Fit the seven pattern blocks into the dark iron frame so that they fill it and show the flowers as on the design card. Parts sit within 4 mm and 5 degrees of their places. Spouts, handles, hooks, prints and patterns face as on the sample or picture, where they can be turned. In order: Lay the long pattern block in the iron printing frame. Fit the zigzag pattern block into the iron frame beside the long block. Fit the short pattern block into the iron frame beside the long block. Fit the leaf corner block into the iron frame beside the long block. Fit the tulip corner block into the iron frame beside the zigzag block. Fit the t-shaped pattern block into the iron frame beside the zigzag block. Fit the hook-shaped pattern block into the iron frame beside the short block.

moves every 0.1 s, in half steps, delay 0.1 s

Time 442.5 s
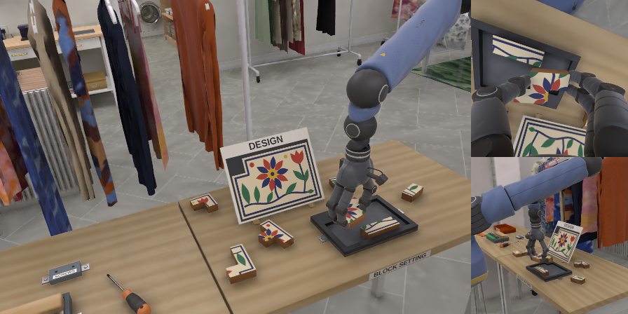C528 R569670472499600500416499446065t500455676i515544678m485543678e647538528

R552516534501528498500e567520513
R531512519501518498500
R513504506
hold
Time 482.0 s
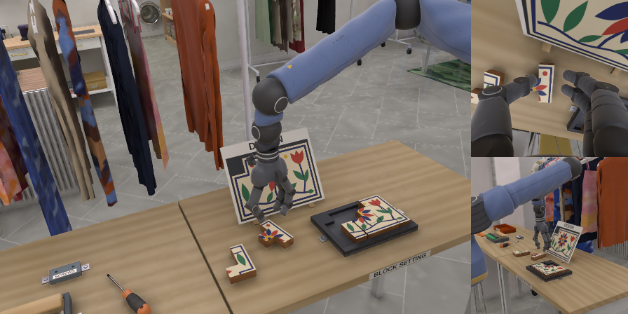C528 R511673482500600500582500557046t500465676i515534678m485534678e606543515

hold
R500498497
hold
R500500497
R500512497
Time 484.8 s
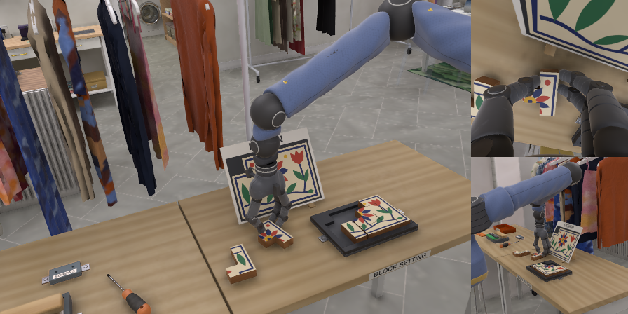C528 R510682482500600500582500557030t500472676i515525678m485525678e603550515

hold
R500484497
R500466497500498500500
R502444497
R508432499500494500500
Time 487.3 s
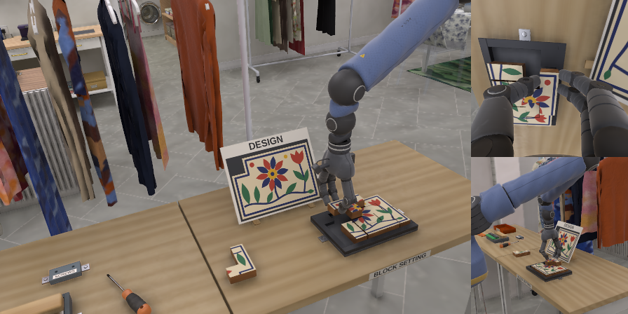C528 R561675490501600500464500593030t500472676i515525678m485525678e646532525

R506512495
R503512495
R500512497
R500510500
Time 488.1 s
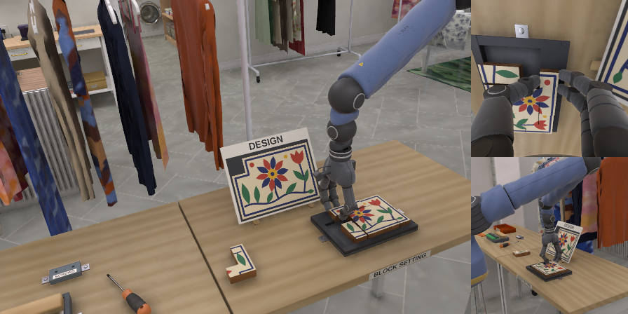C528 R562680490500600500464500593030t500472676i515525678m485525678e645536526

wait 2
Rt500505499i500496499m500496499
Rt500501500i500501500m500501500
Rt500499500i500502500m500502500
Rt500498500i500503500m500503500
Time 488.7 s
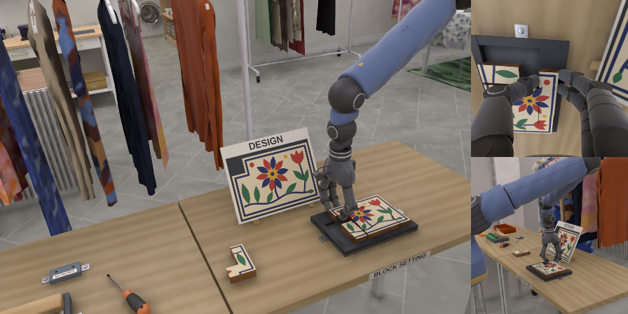C528 R562680490500600500464500593032t500471677i515525678m485525678e645536526

Rt500497499i500504500m500504500
Rt500497499i500505500m500505500
Rt500497499
Rt500499500i500504500m500504500
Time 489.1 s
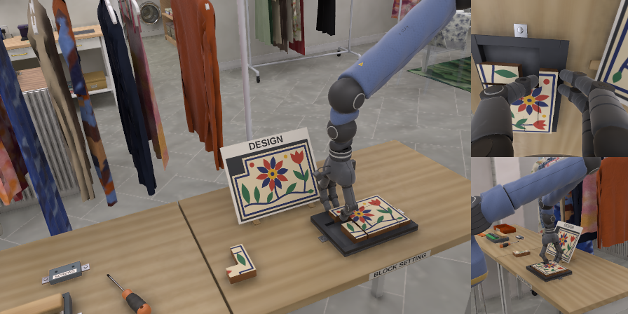C528 R562680491500600500464500593039t500467676i515529678m485529678e645536526

Rt500501500
hold
hold
R500484497t500491500i500509500m500509500
R498468496t500482501i500517500m500517500
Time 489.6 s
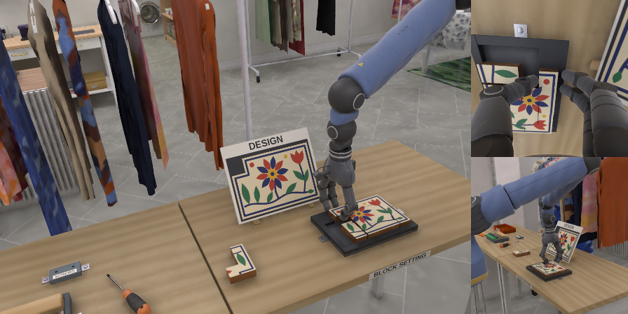C528 R562680491501600500464500593042t500467676i515532678m485532678e645536526

R493452493t500475501i500525500m500524500e507470490
R486446488t500473500i500527500m500527500
R466458479t500477500i500523500m500523500
R447480468i500515500
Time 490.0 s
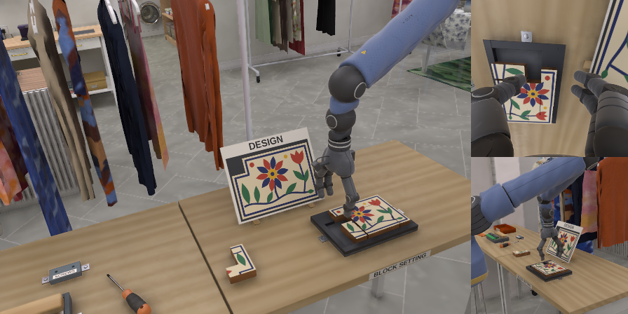C528 R560670489500600501464500593097t500439677i515559678m485559679e646530524

R424494454500502500500
R407498445e403504474
R400500437e394504467
R397498438e396508464
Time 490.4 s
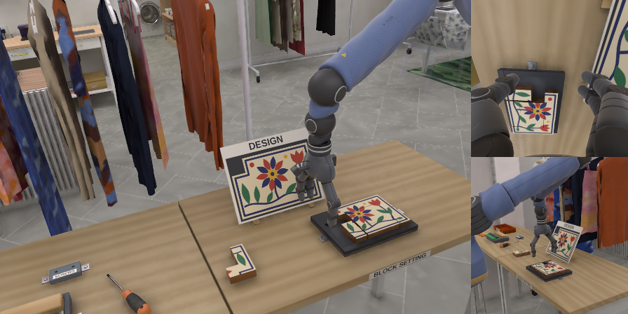C528 R543670480501600500465500594117t500429677i515569678m485569678e630529520

R397496438500502503500e402516463
R397496438e407516459
R399498439499502502500e407516455
R397498438499502502500
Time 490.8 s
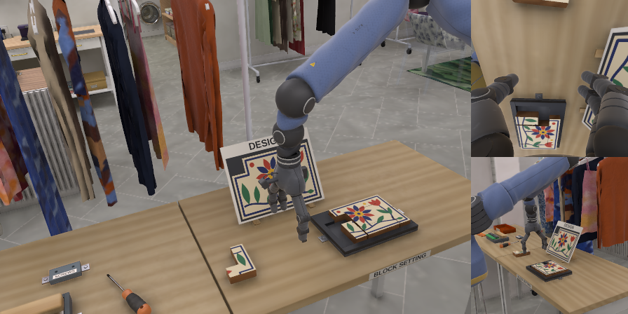C528 R521669467500600500466500594117t500429677i515570678m485569678e609530511

R398500436
R401502438500502503500
R413506446
R428512457
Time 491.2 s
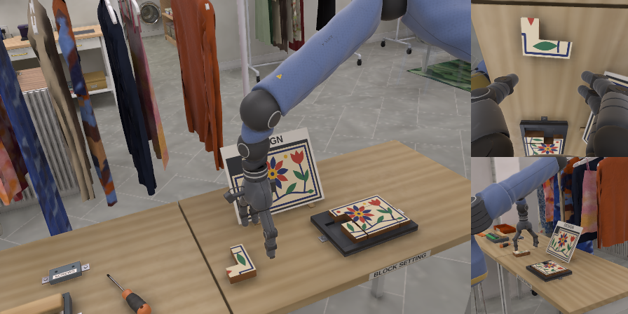C528 R500670455500600500468500595117t500429677i515570678m485569678e589534500

R449514469
R469512481
R487506491
hold
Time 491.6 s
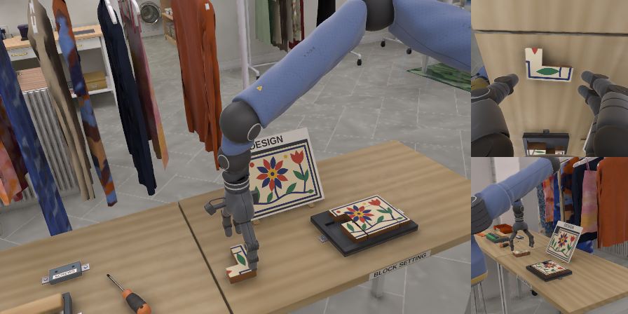C528 R490673449500600500468500595117t500429677i515570678m485569678e579538492

hold
hold
R501498496
hold
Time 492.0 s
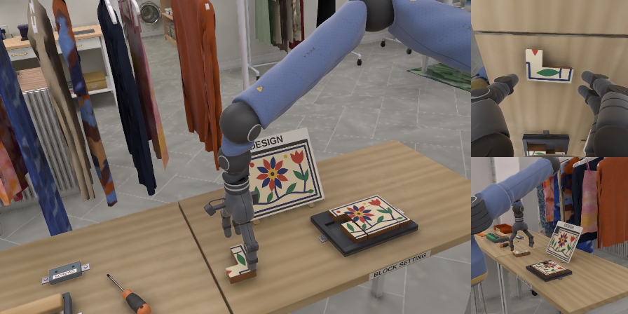C528 R490673449499600500468500595117t500429677i515570678m485569678e579538492

hold
hold
R501512498
R500528497500502500500
R500536497
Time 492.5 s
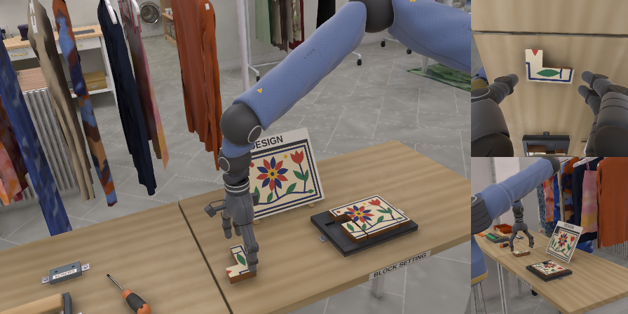C528 R491675449499600500468500595117t500429677i515570678m485569678e578539493

R500532497
R500524497
R501516498
hold
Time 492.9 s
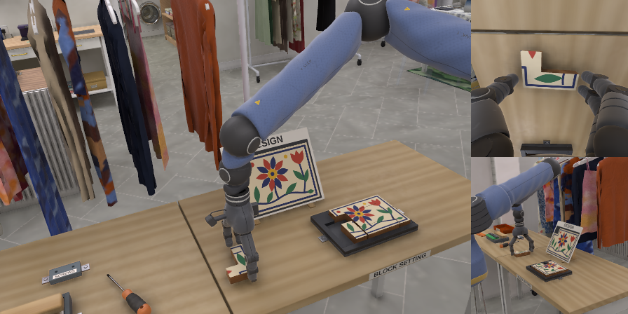C528 R490682449500600500468500595117t500429677i515570678m485569678e577543493

hold
hold
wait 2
R498498499
hold
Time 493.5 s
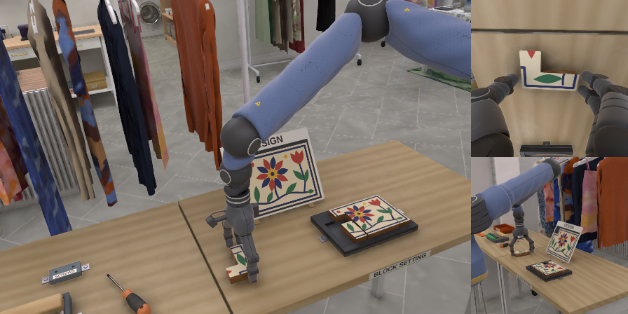C528 R490682449499600500468500595117t500429677i515570678m485569678e577544493

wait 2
Rt500507500i500496500m500496500
hold
Rt500505500i500496500m500496500
Ri500496500m500496500
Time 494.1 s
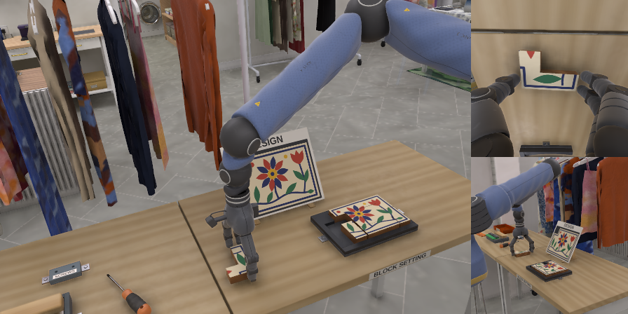C528 R490682449499600500468500595110t500434677i515567678m485566678e577544493

Ri500496500m500496500
Rt500501500i500496500m500496500
Rt500502500i500495500m500496500
Rt500503500m500496500
Rt500499500i500501500m500501500
Rt500504500i500498500m500498500
Rt500508500i500494500m500494500
Rt500512500i500491500m500491500
hold
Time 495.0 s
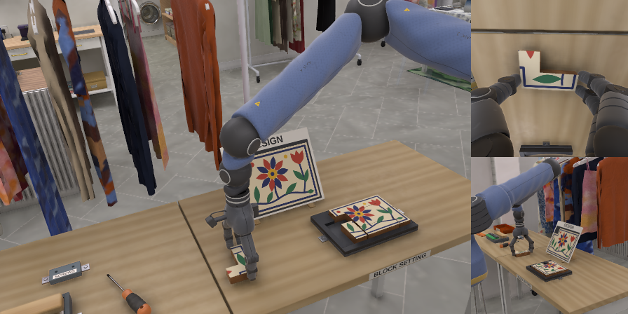C528 R490682449499600500468500595102t500437677i515561678m485561678e577544493

Rt500512500i500490500m500490500
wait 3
R500482497
R500466497
R501444498500502500500
R507434497501506498500
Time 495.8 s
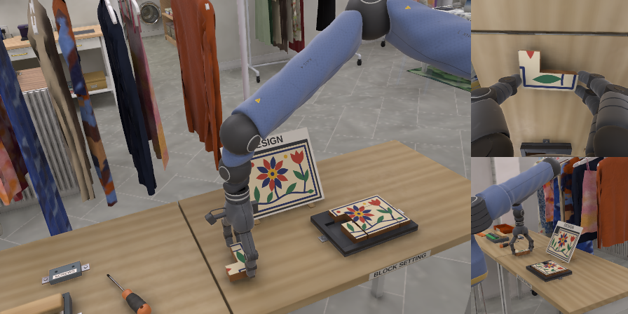C528 R490679449499600500468500595101t500437677i515561678m485561678e577542493

R514442500500518500500
R525466503500532500500e523488516
R541486511500554500500e531506532
R552494512500570500500e539518542
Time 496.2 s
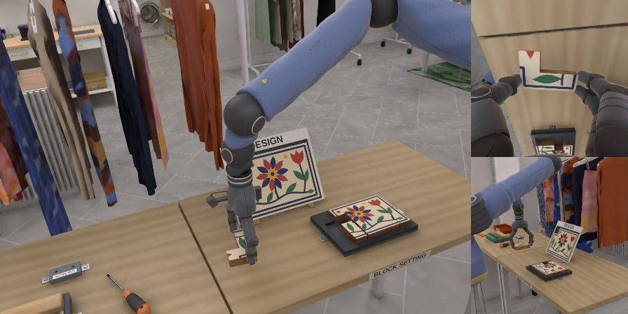C528 R493669450499600500481500598101t500437677i515561678m485561678e582536495

R562498516500582500500e549528552
R568498518498588499500e552530551
R569498517498592499500e555528551
R569498517500592500500
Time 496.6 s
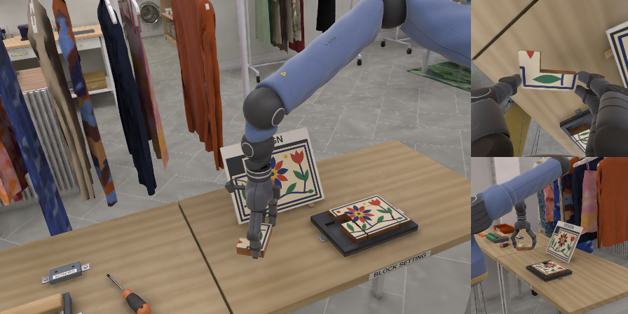C528 R506668454499600500537500593101t500437677i515561678m485561678e593540505

R570498515500592500500
R571498518500592497500
R568498518500592497500e557520537
R569498517500592500500
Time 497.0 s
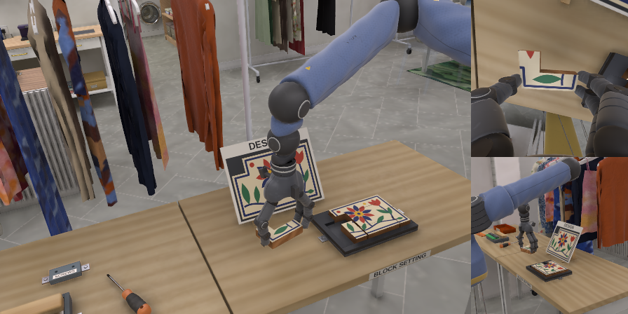C528 R521668458499600500587501549101t500437677i515561678m485561678e605545515

R571498518500592500500e560488525
R571496518501592498500e557478520
R569496517500592497500e559494524
R569498517498592499500e564510528
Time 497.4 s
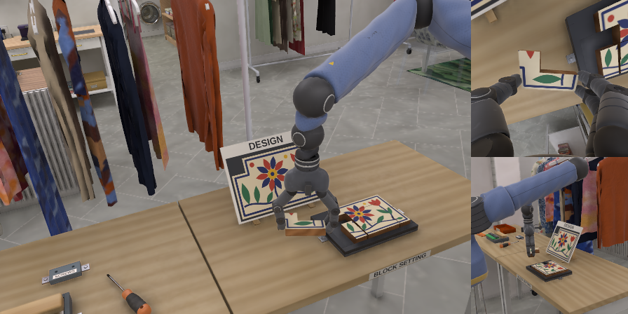C528 R535668463499600501599501484101t500437677i515561678m485561678e618544520

R569500519498592499500e563482517
R568500518500588500500e561480514
R558506514501578498500e553504518
R549514510500564497500e545522519
